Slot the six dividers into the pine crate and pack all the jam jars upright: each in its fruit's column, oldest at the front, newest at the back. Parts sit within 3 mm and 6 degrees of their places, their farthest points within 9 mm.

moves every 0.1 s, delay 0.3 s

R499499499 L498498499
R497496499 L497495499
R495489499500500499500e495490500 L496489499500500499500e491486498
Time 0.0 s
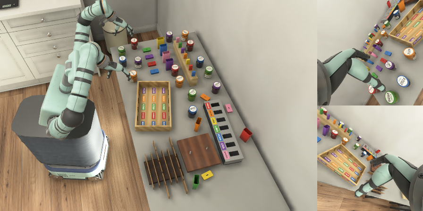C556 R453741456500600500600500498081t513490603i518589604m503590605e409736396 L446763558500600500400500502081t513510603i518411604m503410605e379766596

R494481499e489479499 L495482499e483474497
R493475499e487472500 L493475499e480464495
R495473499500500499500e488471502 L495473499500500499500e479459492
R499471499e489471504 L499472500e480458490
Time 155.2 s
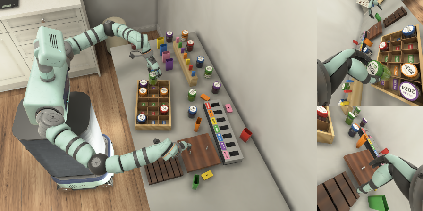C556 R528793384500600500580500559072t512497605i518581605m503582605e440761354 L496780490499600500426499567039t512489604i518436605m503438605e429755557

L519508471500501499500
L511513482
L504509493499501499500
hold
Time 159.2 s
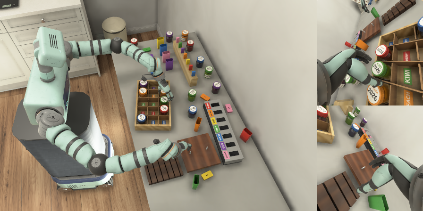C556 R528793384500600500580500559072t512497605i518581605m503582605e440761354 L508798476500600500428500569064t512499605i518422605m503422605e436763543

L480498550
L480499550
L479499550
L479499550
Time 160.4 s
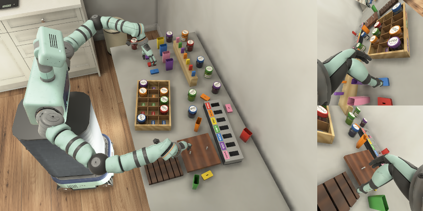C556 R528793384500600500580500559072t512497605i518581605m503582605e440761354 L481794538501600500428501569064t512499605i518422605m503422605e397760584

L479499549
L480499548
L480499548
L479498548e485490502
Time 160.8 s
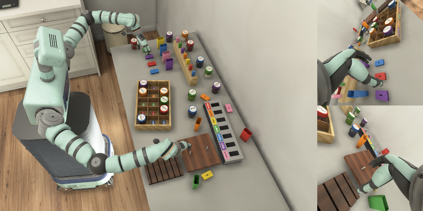C556 R528793384500600500580500559072t512497605i518581605m503582605e440761354 L472794560500600500428501569064t512499605i518422605m503422605e383755589

L479499548e487491501
L480501548
L483506540
L487513527
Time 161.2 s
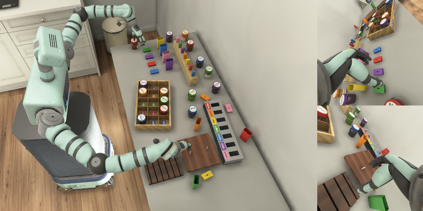C556 R528793384500600500580500559072t512497605i518581605m503582605e440761354 L463794582500600499428501569064t512499605i518422605m503422605e375750590

L492513514
hold
L499500500
hold
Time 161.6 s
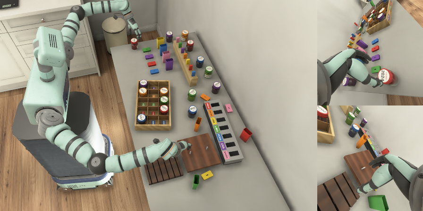C556 R528793384500600500580500559072t512497605i518581605m503582605e440761354 L456798597500600499428501569064t512499605i518422605m503422605e373752590

hold
L499504498t500496500i500506500m500505500
L499511498
L498516499t500496500i500506500m500505500
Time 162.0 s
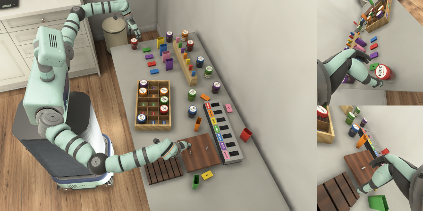C556 R528793384500600500580500559072t512497605i518581605m503582605e440761354 L456799598500600500428500569064t512499605i518422605m503422605e373752590

L498517499t500496500i500505500m500505500
L499516499t500496500i500505500m500505500
L499513499t500496500i500505500m500505500
L498506499t500496500i500505500m500505500
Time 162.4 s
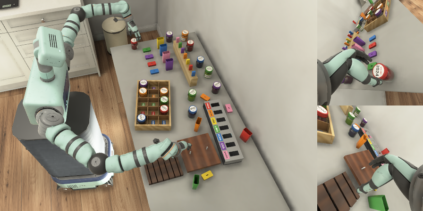C556 R528793384500600500580500559072t512497605i518581605m503582605e440761354 L456805597500600500428500569055t512496605i518429605m503427605e373754591

Lt500496500i500505500m500505500
L499498499t500496500i500502500m500505500
Lt500501500i500499500m500505500
Lm500505500
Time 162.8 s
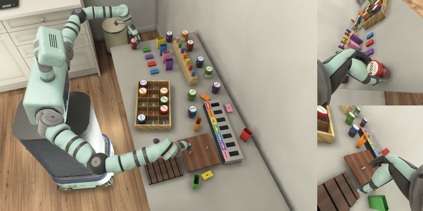C556 R528793384500600500580500559072t512497605i518581605m503582605e440761354 L456810597500600500428500569045t513491605i518434605m503434605e373756591

Lt500499500i499500500m501500500
Lt501491499i499506499m500502499
Lt501483498i499511498m500504498
Lt501478497i500514498m500507498
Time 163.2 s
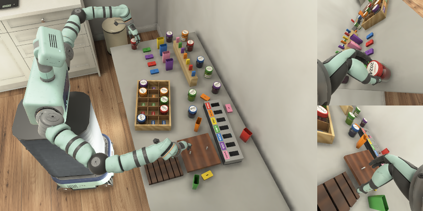C556 R528793384500600500580500559072t512497605i518581605m503582605e440761354 L456810597500600500428500569044t513492605i518434605m503438605e374756591

Li500513498
Lt501479496i500515497m500508498
hold
Lt502479496
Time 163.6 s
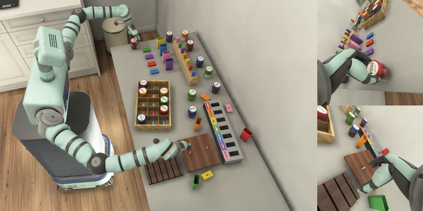C556 R528793384500600500580500559072t512497605i518581605m503582605e440761354 L456810597500600500428500569039t513489604i518436605m503438605e374756591

hold
L498497499
L498491499
L499482499
L499470499
L499459499
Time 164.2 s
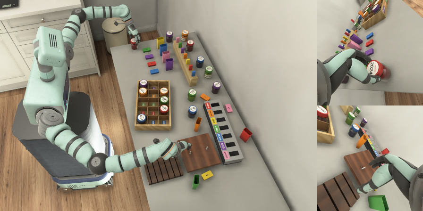C556 R528793384500600500580500559072t512497605i518581605m503582605e440761354 L456810597500600500428500569039t513489605i518436605m503439605e373756591

L499451496
L499450492
L501458477
L504471462
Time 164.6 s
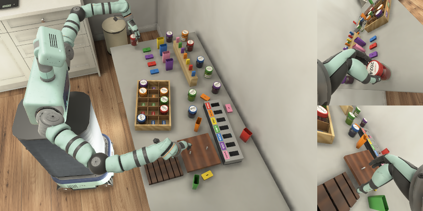C556 R528793384500600500580500559072t512497605i518581605m503582605e440761354 L457796597500600500428500569039t513489605i518436605m503439605e373750590

L505484453
L505493449e502496499
L505498447
L505499446
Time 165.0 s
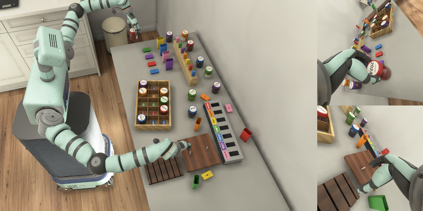C556 R528793384500600500580500559072t512497605i518581605m503582605e440761354 L458780586500600500428500569039t513489605i518436605m503439605e372745589

L506499446
L506498447
L506498447
L506499447
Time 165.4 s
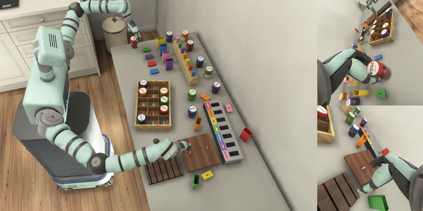C556 R528793384500600500580500559072t512497605i518581605m503582605e440761354 L462780563500600501428499569039t513489605i518436605m503439605e376746589

L506498447
L505498447
L505498447
L505498448
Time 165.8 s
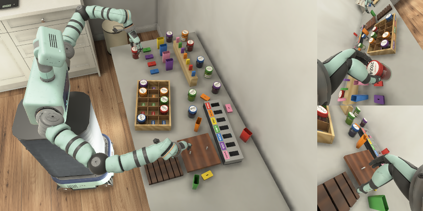C556 R528793384500600500580500559072t512497605i518581605m503582605e440761354 L465780540500600501428499569039t513489605i518436605m503439605e387751587

L506498448
L506498447
L505498448
L505498448
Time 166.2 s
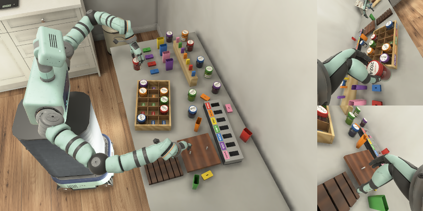C556 R528793384500600500580500559072t512497605i518581605m503582605e440761354 L469780516500600501428499569039t513489605i518436605m503439605e404754581

L505498448
L506498448
L506498449
L506499449
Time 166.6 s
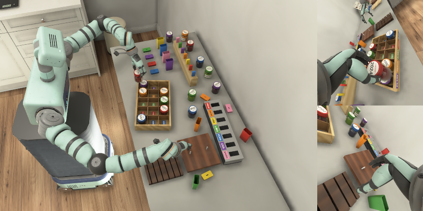C556 R528793384500600500580500559072t512497605i518581605m503582605e440761354 L472780493500600501428499569039t513489605i518436605m503439605e420755568

L505499449
L505501453
L504508464
L502513477
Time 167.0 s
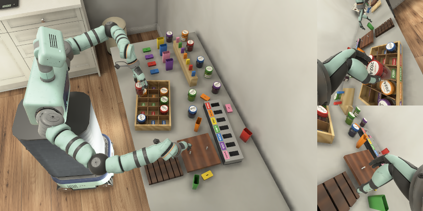C556 R528793384500600500580500559072t512497605i518581605m503582605e440761354 L476780470500600501428499569039t513489605i518436605m503439605e433753550

L500509491
Lt501479496m501507499
L499498502
hold
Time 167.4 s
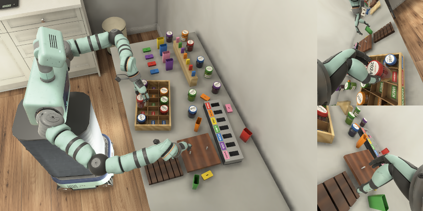C556 R528794384500600500580500559072t512497605i518581605m503582605e440761354 L478785455500600501428499569039t513489605i518436605m503439605e437755540

hold
hold
L499498502
L499498503
